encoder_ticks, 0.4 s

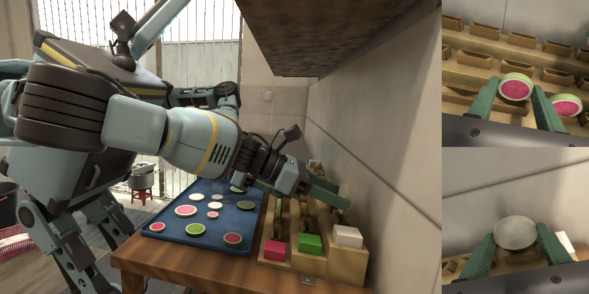R joints 123 34 -108 94 14 -56 -82, 733 -175 130, 94 0 -34, 0 -100 -1, 58. L joints 128 1 -124 98 23 -81 -56, 615 -21 69, 94 0 -34, 0 -100 0, 46. Torso joints 373. Base. Camera 619 -645 310, -25 94 -21, 96 27 3
3442,2433,814,3118,2211,1410,1117,58,3501,2059,632,3162,2305,1124,1410,46,373,0,0,2048

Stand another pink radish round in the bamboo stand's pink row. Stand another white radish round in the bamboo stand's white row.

3413,2427,812,3103,2178,1415,1136,56,3479,2046,609,3142,2289,1129,1431,44,373,0,0,2048
